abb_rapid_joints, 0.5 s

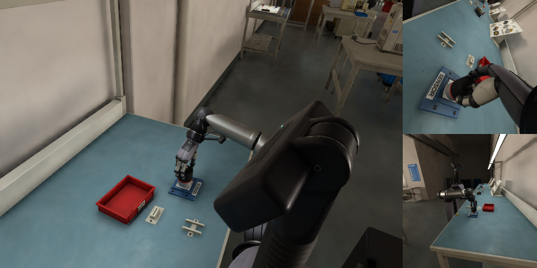R joints 151 85 35 85 -50 -91 -81, 400 -380 872, 0 -1 -100, 15 99 -1, 44, tips 13 11 104, 20 67 105, 5 69 105, -8 34 53. Torso joints 624. Base. Camera 78 288 1515, 33 -77 -54, -89 -45 10
MoveAbsJ [150.8,85.3,34.6,85.3,-50.0,-90.8,-81.4], vmax, fine, tool0;
g_MoveTo 43.9;
Set_thumb [12.5,11.3,104.3];
Set_index [19.9,66.9,105.0];
Set_middle [5.3,68.7,105.1];
Set_ring [-8.5,34.0,52.9];
Set_torso [623.6];
Set_base [0.0,0.0,0.0];

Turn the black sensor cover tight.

MoveAbsJ [146.2,110.3,55.7,117.1,-97.7,-78.3,1.0], vmax, fine, tool0;
g_MoveTo 28.9;
Set_thumb [14.1,32.1,100.4];
Set_index [18.8,55.3,103.6];
Set_middle [4.9,54.6,102.1];
Set_ring [-8.4,34.0,49.9];
Set_torso [624.7];
Set_base [0.0,0.1,0.0];
